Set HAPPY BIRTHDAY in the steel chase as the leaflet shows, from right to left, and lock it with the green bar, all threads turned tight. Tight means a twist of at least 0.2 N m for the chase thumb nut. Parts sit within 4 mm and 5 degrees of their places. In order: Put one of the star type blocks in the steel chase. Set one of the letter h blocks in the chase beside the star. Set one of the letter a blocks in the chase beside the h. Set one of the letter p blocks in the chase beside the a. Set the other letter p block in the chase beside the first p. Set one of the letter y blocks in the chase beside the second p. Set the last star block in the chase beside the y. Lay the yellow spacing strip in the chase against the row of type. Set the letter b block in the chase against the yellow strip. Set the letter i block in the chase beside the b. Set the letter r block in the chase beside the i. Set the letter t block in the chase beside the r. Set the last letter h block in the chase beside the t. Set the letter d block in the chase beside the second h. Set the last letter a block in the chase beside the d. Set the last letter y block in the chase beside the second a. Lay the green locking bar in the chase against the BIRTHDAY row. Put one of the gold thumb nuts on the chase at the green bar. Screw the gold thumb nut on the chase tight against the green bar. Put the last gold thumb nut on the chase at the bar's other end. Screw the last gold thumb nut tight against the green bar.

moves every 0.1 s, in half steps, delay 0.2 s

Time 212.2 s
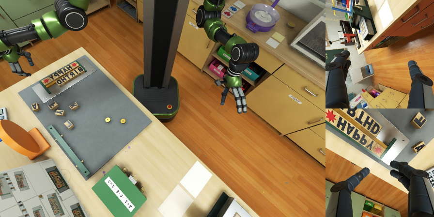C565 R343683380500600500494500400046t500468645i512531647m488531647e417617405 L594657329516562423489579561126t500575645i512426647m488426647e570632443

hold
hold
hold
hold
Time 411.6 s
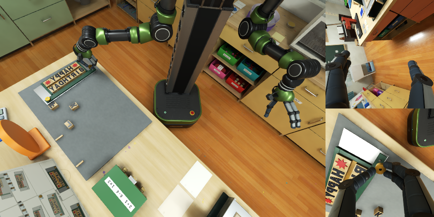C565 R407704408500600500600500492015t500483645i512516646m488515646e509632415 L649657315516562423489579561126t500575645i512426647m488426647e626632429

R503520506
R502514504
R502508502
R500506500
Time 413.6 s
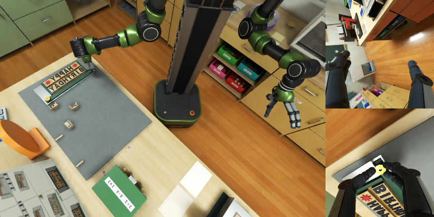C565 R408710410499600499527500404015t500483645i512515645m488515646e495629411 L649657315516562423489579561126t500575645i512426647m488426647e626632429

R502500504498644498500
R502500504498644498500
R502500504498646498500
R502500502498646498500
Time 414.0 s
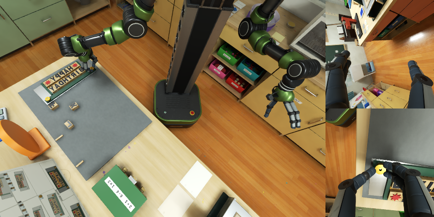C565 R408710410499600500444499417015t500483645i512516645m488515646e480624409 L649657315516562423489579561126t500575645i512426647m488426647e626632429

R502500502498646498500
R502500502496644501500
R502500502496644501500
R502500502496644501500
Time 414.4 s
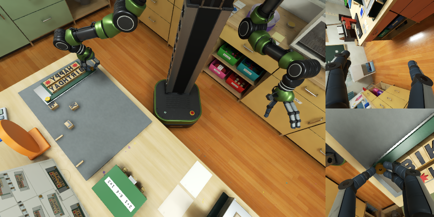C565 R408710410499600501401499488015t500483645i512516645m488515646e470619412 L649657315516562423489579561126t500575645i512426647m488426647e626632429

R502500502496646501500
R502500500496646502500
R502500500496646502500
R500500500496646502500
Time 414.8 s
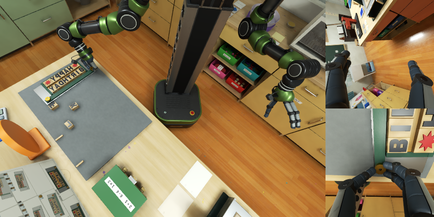C565 R408710409500600502419499559015t500483645i512516645m488515646e474621417 L649657315516562423489579561126t500575645i512426647m488426647e626632429

R500500502496646502500
R500500502498646502500
R500500502499648504500
R500500502499648504500
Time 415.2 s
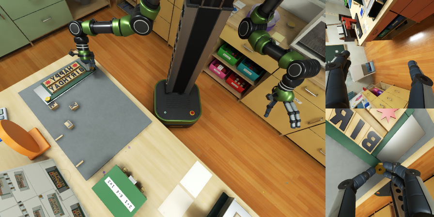C565 R408710409501600501503499600015t500482645i512515645m488514646e488627419 L649657316516562423489579561126t500575645i512426647m488426647e626632429

R500500502499642504500
R498500502499628504500i500495499m500496499
R498500502501614506500
R498500502501592506500
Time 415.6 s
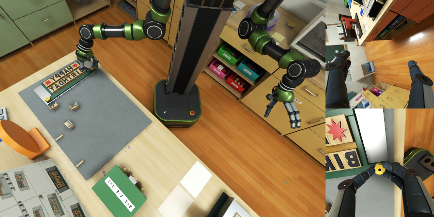C565 R408710409502600500577498563015t500482645i512515645m488514646e502631417 L649657315516562423489579561126t500575645i512426647m488426647e626632429

R498500500501558506500
hold
hold
hold
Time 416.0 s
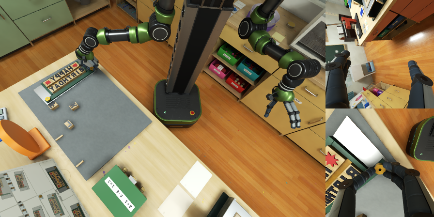C565 R408710409500600500598500519015t500482645i512515646m488514646e508632416 L649657315516562423489579561126t500575645i512426647m488426647e626632429

hold
Rt500504499i500497499m500497499
R500498502500496500500t500501500i500499500m500499500
R500492502500484498500t500499500i500501500m500501500
R499486504499470496500t500498500i500503500m500503500
R499484504501446496500t500497500i500504500m500504500
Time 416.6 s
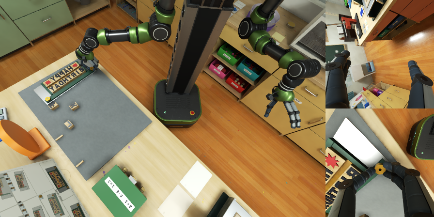C565 R408710409500600501598500518016t500482645i512515646m488514646e508632416 L649657316516562423489579561126t500575645i512426647m488426647e626632429

R500484502502422498500
R500488500500394500500i500503500m500505500
R500492500498376500500t500499500
R500496500498364500500i500502500
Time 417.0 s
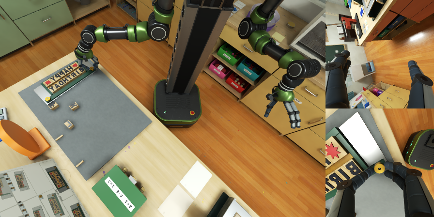C565 R408708410503600502590497544023t500479645i512519646m488518646e506631416 L649657316516562423489579561126t500575645i512426647m488426647e626632429

R500498500498360500500t500499500
R500498500498358500500i500501501
R500498500498360500500
R502498502500360498500
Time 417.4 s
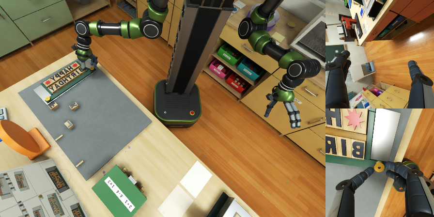C565 R408708409501600504534496594027t500478645i512521646m488521646e497630418 L649657316516562423489579561126t500575645i512426647m488426647e626632429

R504498501500360498500
R504496501502360498500
R502496502502360498500
R502498504502360498500
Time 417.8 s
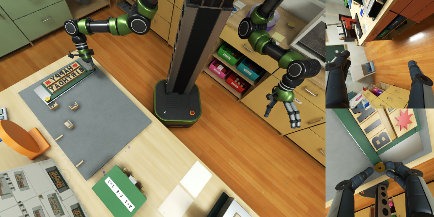C565 R408708409497600503452496588028t500477645i512522647m488522646e483626418 L649657316516562423489579561126t500575645i512426647m488426647e626632429

R502498504502360498500
R502498504502360498500
R502498504504360498500
R502498504504358499500
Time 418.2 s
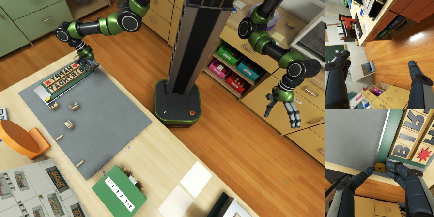C565 R408708410496600500403496523028t500477645i512522647m488522646e474621415 L649657316516562423489579561126t500575645i512426647m488426647e626632429

R502498504502358500500
R501498504502358500500
R500498502502360500500
R500498502502360502500
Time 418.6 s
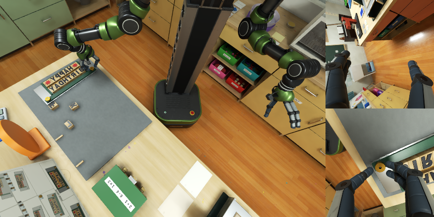C565 R408708410497600498418496443028t500477645i512522647m488522646e476622411 L649657316516562423489579561126t500575645i512426647m488426647e626632429

R500498502502362502500
R500502502502372502500
R500506502502390504500
R500510502501416504500
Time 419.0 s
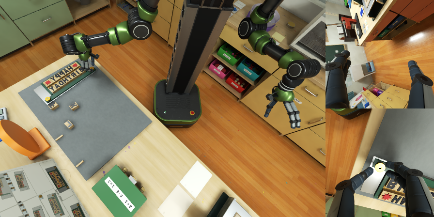C565 R408708410500600497487497401028t500477645i512522647m488522646e487627410 L649657315516562423489579561126t500575645i512426647m488426647e626632429

R500512502501440504500
R500510502500466502500
R500504502500484502500
hold
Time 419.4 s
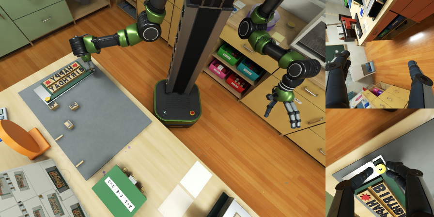C565 R408709410501600498542498409028t500477645i512522647m488522646e496629412 L649657316516562423489579561126t500575645i512426647m488426647e626632429

hold
hold
R502502502t500505500i500494500m500495500
R502502500498502500500
Ri500494500
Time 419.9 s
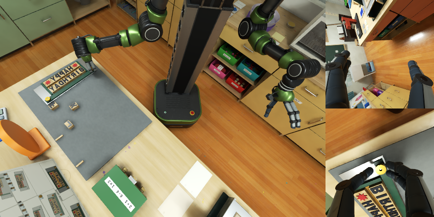C565 R408710410501600498549498413028t500477645i512522647m488522646e497630412 L649657315516562423489579561126t500575645i512426647m488426647e626632429

R500500500498504500500t500505500i500494500m500495500
R500500502500508500500t500501500i500499500m500499500
R500500502500520500500t500504498i500497498m500497499
R502500502500556500500t500507497i500494497m500495498
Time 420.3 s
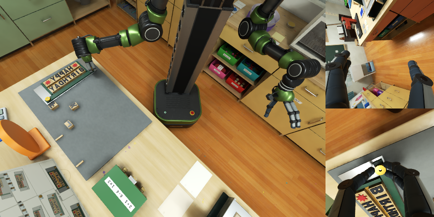C565 R408710410501600498548497412019t500481646i512516647m488518647e497630412 L649657316516562423489579561126t500575645i512426647m488426647e626632429

R502500502500596500500t500509496i500493497m500493497
R502498502500624500500t500508497
R502498502500636498500m500493498
R502498502500638498500t500507498
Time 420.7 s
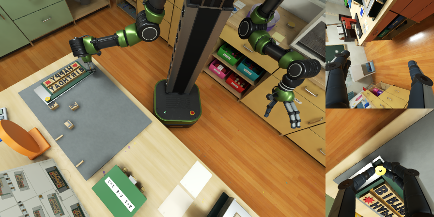C565 R408711410500600497530497404017t500482645i512515646m488517647e492629411 L649657316516562423489579561126t500575645i512426647m488426647e626632429

R502498502500640498500
R502498502500640498500
R502498502498640498500
R502498502498638498500
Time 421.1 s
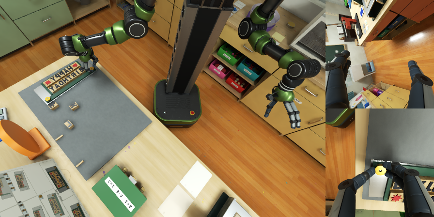C565 R408711410497600498444497418016t500483645i512515646m488517646e479624410 L649657315516562423489579561126t500575645i512426647m488426647e626632429

R502498502498638498500
R502498502498640498500
R502498502498640498500
R502498502498640498500
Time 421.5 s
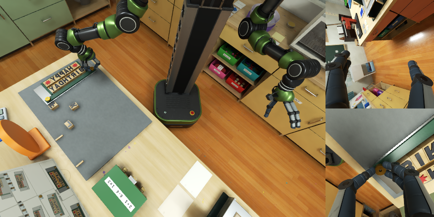C565 R408711409496600500401496486016t500482645i512515646m488517646e472620413 L649657315516562423489579561126t500575645i512426647m488426647e626632429

R502498502498640500500
R502498502498640500500
R502498502498640500500
R502498502496640501500
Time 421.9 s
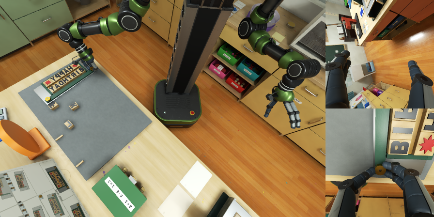C565 R408711409498600503423497563016t500482645i512515646m488517646e476622417 L649657315516562423489579561126t500575645i512426647m488426647e626632429

R502498502498640502500
R502498502498640502500
R502498502498640502500
R502498502498640502500
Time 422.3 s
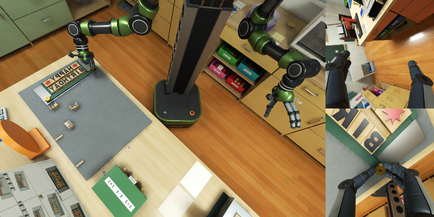C565 R408711409501600503495497600016t500482645i512514646m488517646e488627418 L649657316516562423489579561126t500575645i512426647m488426647e626632429

R502498502500638502500i500496499
R502498502501628504500
R502498502501618504500
R502498502501594504500
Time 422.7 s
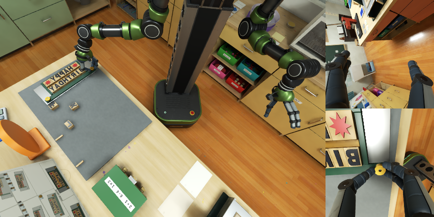C565 R407711409504600502570496571016t500482645i512514646m488516646e501631417 L649657316516562423489579561126t500575645i512426647m488426647e626632429

R502498502501558504500
hold
hold
hold
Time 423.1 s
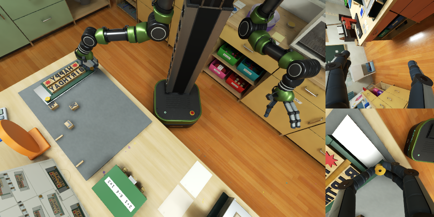C565 R407711410503600500598497520016t500482645i512514646m488516646e506631416 L649657316516562423489579561126t500575645i512426647m488426647e626632429

hold
Rt500505499i500498500m500496499
R500498500500498500500t500501500i500499500m500499500
R500492500498486500500t500499500i500501500m500501500
R502484500498470500500t500497500i500503500m500503500
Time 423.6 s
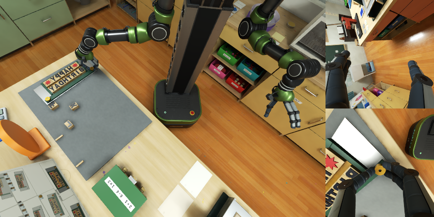C565 R407711410502600501598498518017t500482645i512514646m488516646e507632416 L649657316516562423489579561126t500575645i512426647m488426647e626632429

R502482500500444500500t500496500i500504500m500504500
R502484500500420500500
R500490500500394500500t500499500i500504500
R500494502500376500500
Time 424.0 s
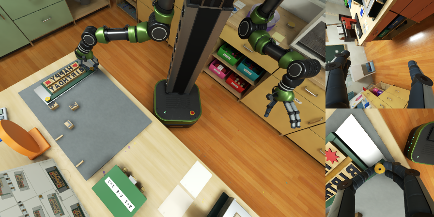C565 R408709409503600501594497533022t500479645i512517647m488519647e507631416 L649657316516562423489579561126t500575645i512426647m488426647e626632429

R500498500500364500500i500503500m500501500
R500498500498360500500
R500498500498360500500
R502496502498360500500t500499500
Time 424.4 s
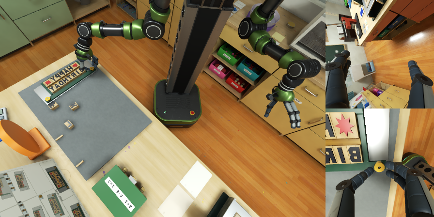C565 R408708409502600504552496585027t500477646i512521647m488521647e500630417 L649657316516562423489579561126t500575645i512426647m488426647e626632429

R504496501500360498500
R504498501500360498500
R504498501502360498500
R504498503502360498500
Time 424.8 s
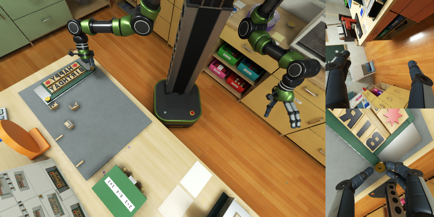C565 R408708409498600503472497596028t500477646i512522647m488522647e487627418 L649657316516562423489579561126t500575645i512426647m488426647e626632429

R502498504502360498500
R502498504502358498500
R502498504502358498500
R504498503504360499500
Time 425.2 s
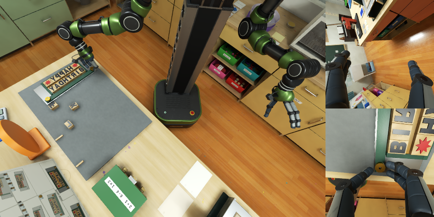C565 R408708409496600500410496543028t500477646i512522647m488522647e476622416 L649657316516562423489579561126t500575645i512426647m488426647e626632429

R502496504504360499500
R502498504504360499500
R501498504502360500500
R501498504502360500500
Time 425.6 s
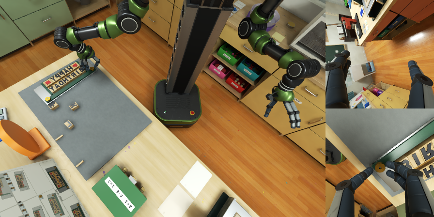C565 R408708410497600498408496461028t500477646i512522647m488522647e474621412 L649657316516562423489579561126t500575645i512426647m488426647e626632429

R501498504502358502500
R500498502502360502500
R500502502502372502500
R500506502502390504500
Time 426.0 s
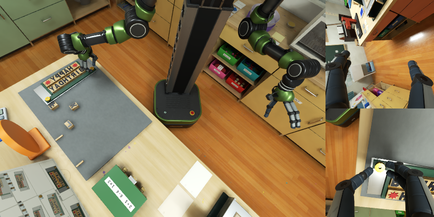C565 R408708410500600496467496406028t500476646i512522647m488522647e483625410 L649657315516562423489579561126t500575645i512426647m488426647e626632429

R500512502501416504500
R500514502500440502500
R500510502500466502500
hold
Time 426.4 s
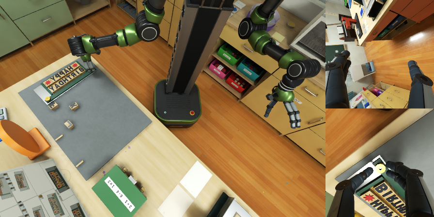C565 R408709410501600498535497406028t500476646i512522647m488522647e494629411 L649657315516562423489579561126t500575645i512426647m488426647e626632429

hold
hold
Rt500504500i500495500m500495500
R502500500498502500500t500505500i500494500m500494500
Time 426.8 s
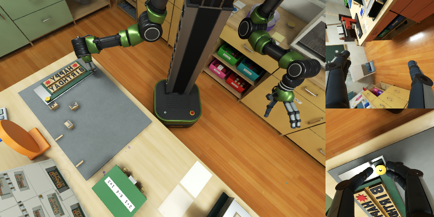C565 R408710410501600498549498413028t500476646i512522647m488522647e497630412 L649657316516562423489579561126t500575645i512426647m488426647e626632429

Rt500505500m500494500
R502500502498504500500t500505500i500494500m500494500
R502500502500508500500t500500499i500497500m500494500
R502500502500520500500t500503499i500497499m500497499
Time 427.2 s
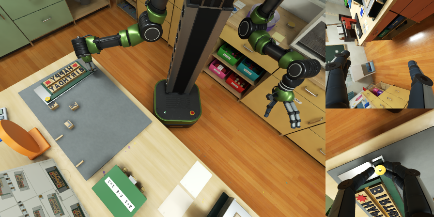C565 R408711410501600497548497412020t500480646i512517647m488517647e497630412 L649657316516562423489579561126t500575645i512426647m488426647e626632429

R502500502500556500500t500507498i500495498m500495498
R502500502500596500500t500511496i500494497m500493496
R502500502500624500500m500493497
R502498502500636498500t500509497
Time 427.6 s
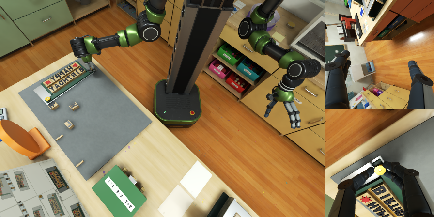C565 R408711410500600497529497404018t500481646i512515647m488516647e495629411 L649657315516562423489579561126t500575645i512426647m488426647e626632429

R502498502500638498500
R502498502500638498500
R502498502500638498500
R502498502498638498500
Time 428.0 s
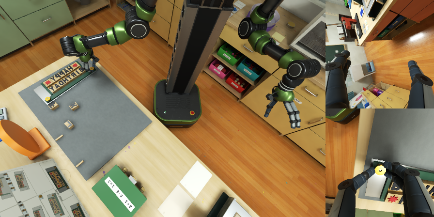C565 R408711410498600497452497412017t500482645i512516646m488516647e482625410 L649657315516562423489579561126t500575645i512426647m488426647e626632429

R502498500498638498500
R502498500498638498500
R502498500498640498500
R502498500496640501500
